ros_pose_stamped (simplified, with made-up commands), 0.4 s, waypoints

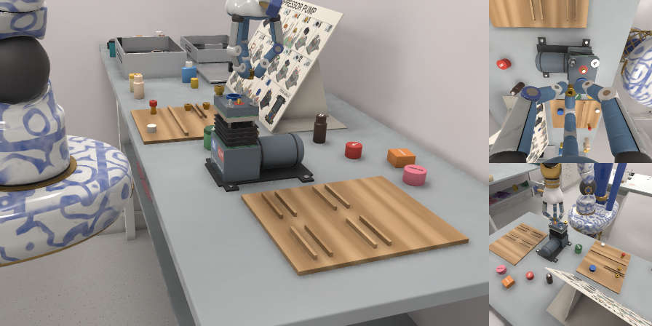R 443 17 197, 0 0 -100, -89 45 0, 12, tips 0 -14 146, 11 7 146, -13 7 146. Base. Camera 167 -825 406, 28 87 -40, 96 -29 3
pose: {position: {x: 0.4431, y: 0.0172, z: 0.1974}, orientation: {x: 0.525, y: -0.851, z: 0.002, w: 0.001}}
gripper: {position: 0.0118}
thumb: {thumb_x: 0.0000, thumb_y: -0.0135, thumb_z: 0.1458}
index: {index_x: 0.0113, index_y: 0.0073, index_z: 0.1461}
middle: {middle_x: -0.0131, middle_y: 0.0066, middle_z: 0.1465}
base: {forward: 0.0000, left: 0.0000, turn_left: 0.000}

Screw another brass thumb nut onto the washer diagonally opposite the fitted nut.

pose: {position: {x: 0.4408, y: -0.0176, z: 0.1974}, orientation: {x: 0.526, y: -0.850, z: 0.005, w: 0.004}}
gripper: {position: 0.0007}
thumb: {thumb_x: 0.0000, thumb_y: -0.0041, thumb_z: 0.1412}
index: {index_x: -0.0010, index_y: 0.0010, index_z: 0.1393}
middle: {middle_x: 0.0009, middle_y: -0.0013, middle_z: 0.1384}
base: {forward: -0.0001, left: -0.0001, turn_left: -0.001}
